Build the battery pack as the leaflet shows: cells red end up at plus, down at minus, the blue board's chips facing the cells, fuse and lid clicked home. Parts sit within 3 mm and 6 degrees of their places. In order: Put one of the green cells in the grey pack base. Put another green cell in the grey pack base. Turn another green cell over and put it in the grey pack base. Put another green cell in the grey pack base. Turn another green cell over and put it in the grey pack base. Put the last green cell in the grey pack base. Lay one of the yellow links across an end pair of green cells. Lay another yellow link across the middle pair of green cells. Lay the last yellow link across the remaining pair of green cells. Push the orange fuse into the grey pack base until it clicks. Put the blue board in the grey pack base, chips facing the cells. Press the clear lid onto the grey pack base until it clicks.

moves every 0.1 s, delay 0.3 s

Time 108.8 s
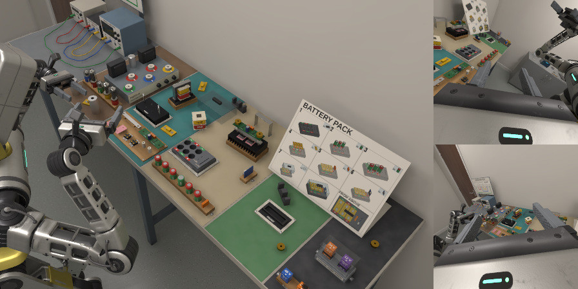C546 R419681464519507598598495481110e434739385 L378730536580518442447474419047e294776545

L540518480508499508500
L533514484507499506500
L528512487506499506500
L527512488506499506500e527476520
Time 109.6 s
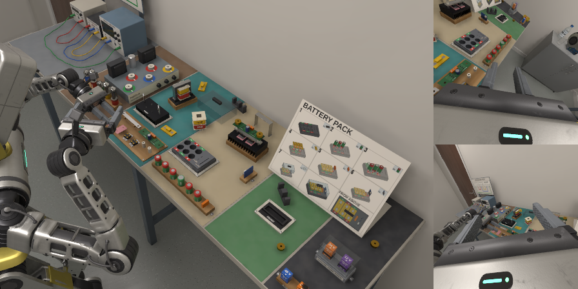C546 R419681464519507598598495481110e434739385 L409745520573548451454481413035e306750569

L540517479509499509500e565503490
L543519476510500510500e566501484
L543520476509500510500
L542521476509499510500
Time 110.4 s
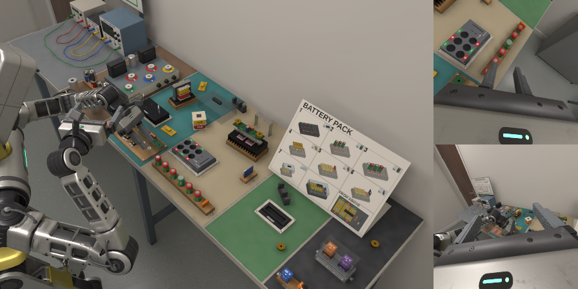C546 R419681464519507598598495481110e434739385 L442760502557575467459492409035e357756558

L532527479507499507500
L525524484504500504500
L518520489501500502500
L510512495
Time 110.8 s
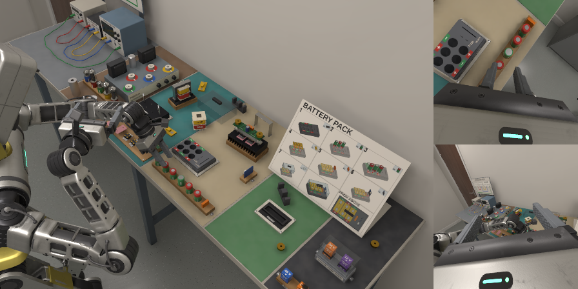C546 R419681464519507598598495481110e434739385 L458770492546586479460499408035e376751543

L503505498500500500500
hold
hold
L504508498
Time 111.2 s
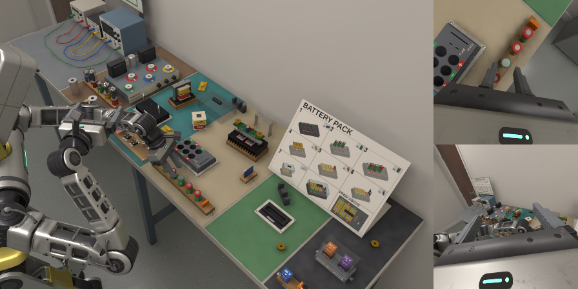C546 R419681464519507598598495481110e434739385 L464777487543588481460500408035e382751535

L508517496
L507523496
L503522498
L500514500
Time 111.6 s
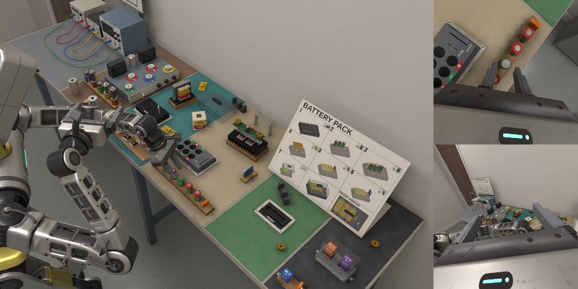C546 R419681464519507598598495482110e434739385 L465780487544588481460500408035e382751534

hold
hold
hold
L500500500499500500465
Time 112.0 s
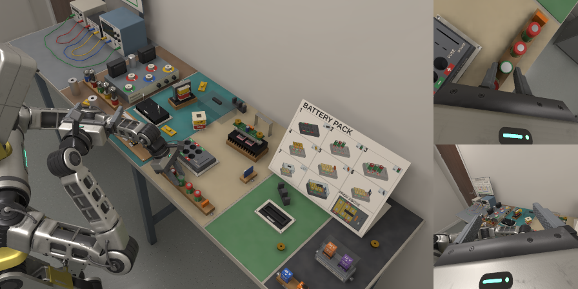C546 R419681464519507598598495482110e434739385 L467787486544588481460500408035e382754532

hold
hold
hold
hold
hold
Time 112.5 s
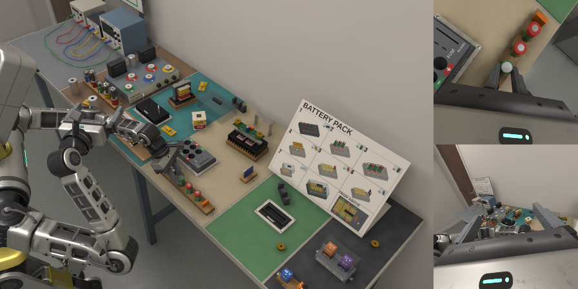C546 R419681464519507598598495482110e434739385 L466787486544588481460499408024e382754532

L500489501
L501478503500499500500
L505469512500495500500
L509467523500490500500
L514471535500485500500
L517479544500482500500
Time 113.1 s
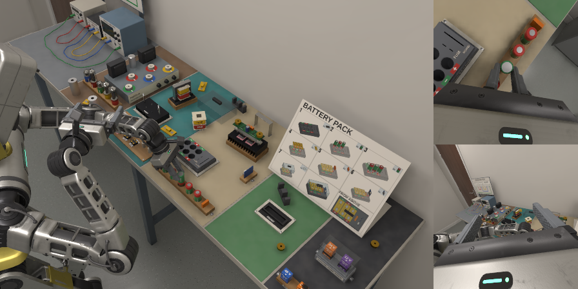C546 R419681464519507598598495482110e434739385 L467781487544588481462499408024e383752533

L519489549500481500500
L519499550501481500500
L518509546501482500500
L515517539500484499500
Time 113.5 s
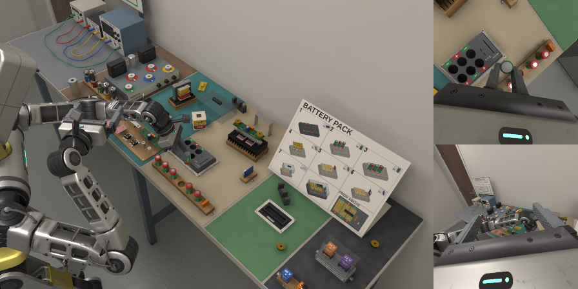C546 R419681464519507598598495481110e434739385 L473770503547588491484499401024e385744535

L510521527500489499500
L506521516501494500500
L503513506
hold
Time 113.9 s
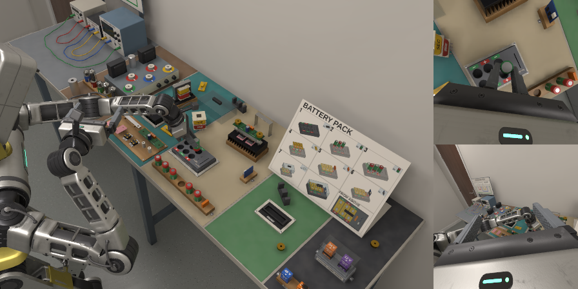C546 R419681464519507598598495481110e434739385 L481776523547588504510499401024e386742535

hold
hold
L500505500e499506498
L500510499
L500513499
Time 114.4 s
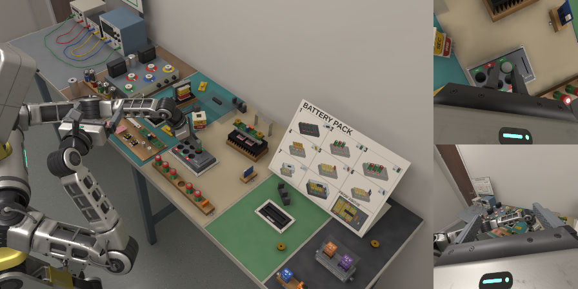C546 R419681464519507598598495481110e434739385 L482779524547588506512500401024e386742534

L500511500
L499512500
L500511500
L500507500
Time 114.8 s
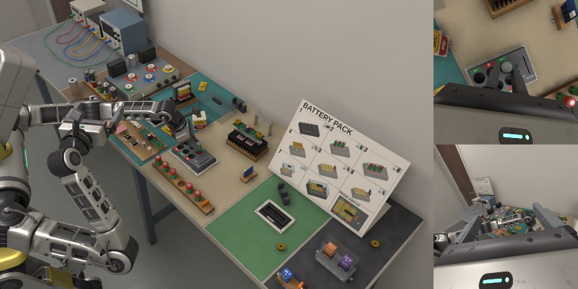C546 R419681464519507598598495481110e434739385 L482783524547588506512500401024e386745533

hold
hold
hold
L500501500500500500511
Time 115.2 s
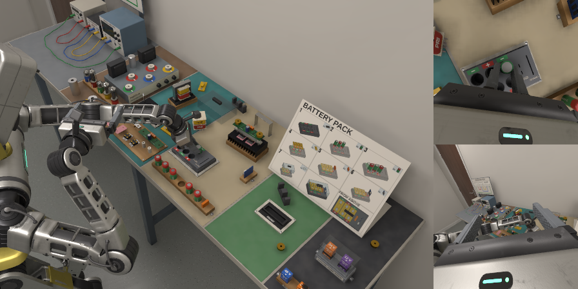C546 R419681464519507598598495482110e434739385 L482787524547588506512500401024e385747533

hold
hold
hold
L500494500
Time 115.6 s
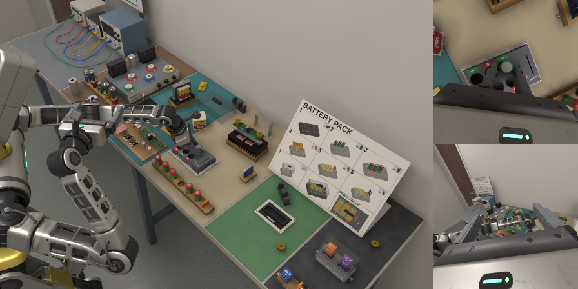C546 R419681464519507598598495482110e434739385 L482787524547588506512500401035e385747533

L500485500
L494478499500501500500
L485476496500502500500
L472479492500505501500
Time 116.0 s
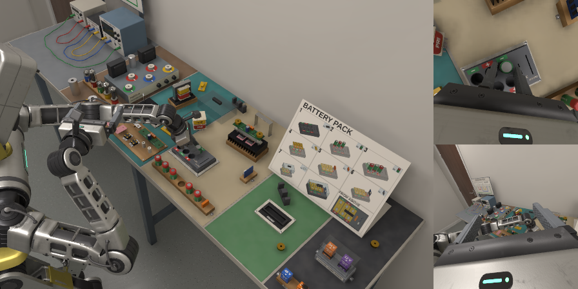C546 R419681464519507598598495482110e434739385 L482786524547588506512500401035e385746533

L460483488499508501500
L453487485499509501500
L449492485500510502500
L450497485500510502500
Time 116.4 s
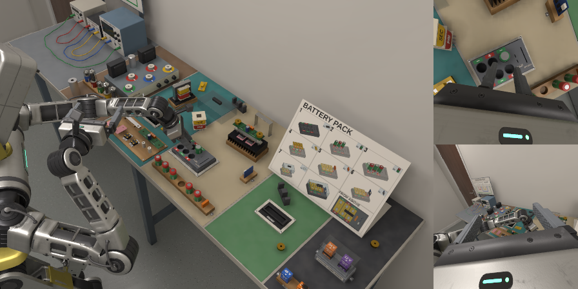C546 R419681464519507598598495482110e434739385 L473776522547588503507500400035e382746539

L452503485500510502500e474514517
L459508487500508502500
L470512491500505501500
L482511494499503501500
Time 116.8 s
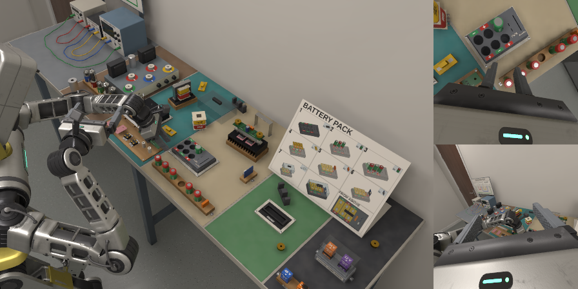C546 R419681464519507598598495482110e434739385 L452773516546589497493500400035e370750551

L492507497
hold
L500500500500500500500
hold
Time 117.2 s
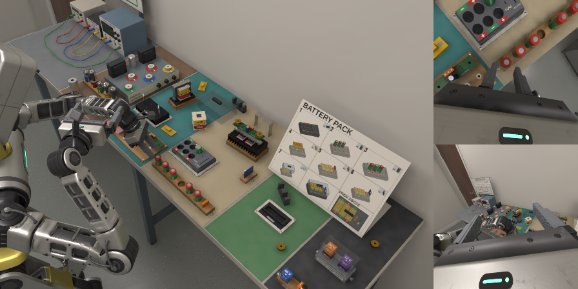C546 R419681464519507598598495482110e434739385 L440777512545589493486500401035e362755555

L503503500
L507508499
L508513499501500500500
L507516499
L505516499
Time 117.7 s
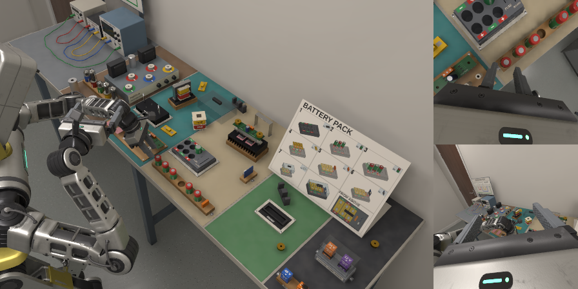C546 R419681464519507598598495482110e434739385 L441778512545589493486499401035e362756555

L502516500
L500513500
hold
hold
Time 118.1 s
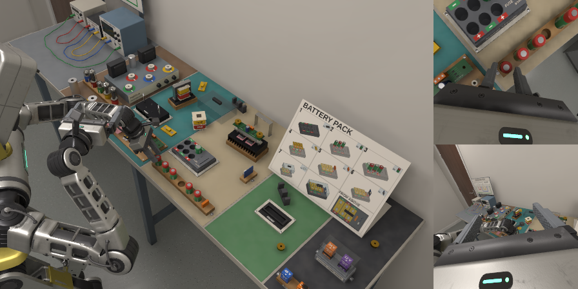C546 R419681464519507598598495481110e434739385 L444785512545589494486500401035e362758553

hold
L500500500500500500465
hold
hold
hold
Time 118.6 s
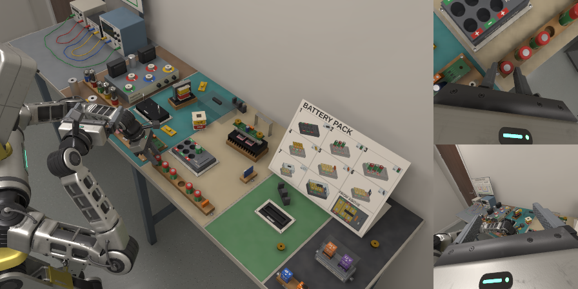C546 R419681464519507598598495481110e434739385 L444787512545589494486500401035e361759553

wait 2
L500491500
L502482501
L511477506
L521479513
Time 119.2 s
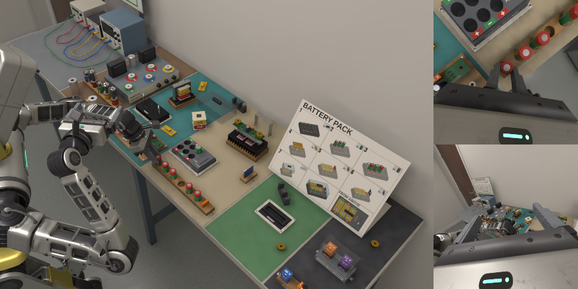C546 R419681464519507598598495482110e434739385 L444787512545589494486500401024e361759553

L531482519
L537486522
L541490524
L541495524500499500500
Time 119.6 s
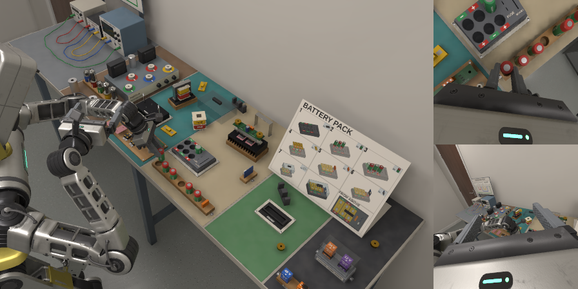C546 R419681464519507598598495481110e434739385 L448779515544589494485500401024e366754553

L537501522
L532506519
L523510515
L515513509
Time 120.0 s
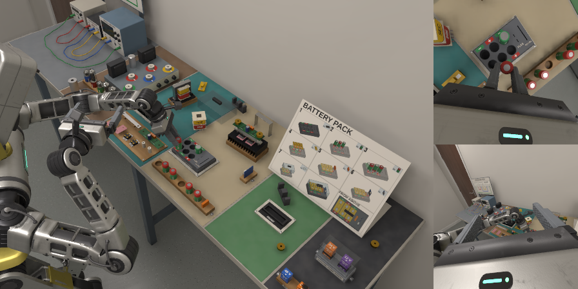C546 R419681464519507598598495481110e434739385 L467775525544590493486499401024e377745546

L507509504
hold
L500500500
hold
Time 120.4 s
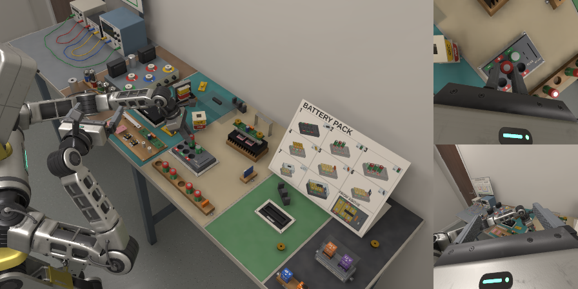C546 R419681464519507598598495481110e434739385 L476779530544590494486500401024e381743541

L500501500
L500505500
L500510499
L500513499
L500513500
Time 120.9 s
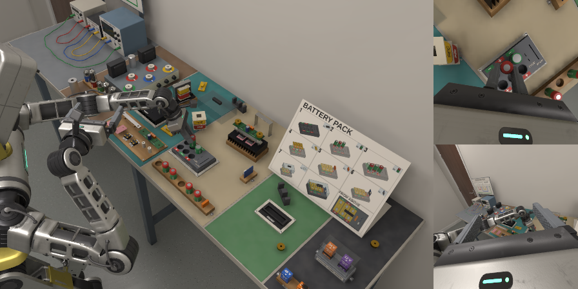C546 R419681464519507598598495481110e434739385 L476780531544589494486500401024e381744541

L500512500500500499500
L500511500
L500507500
hold
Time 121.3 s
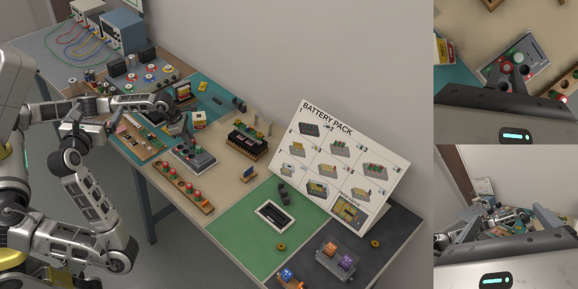C546 R419681464519507598598495482110e434739385 L476785531544590494486500401024e381746541

hold
R509513501496502502460 L499502500500500501520
R518527502492505504460 L499500500
R526539503489507506460 L500491500
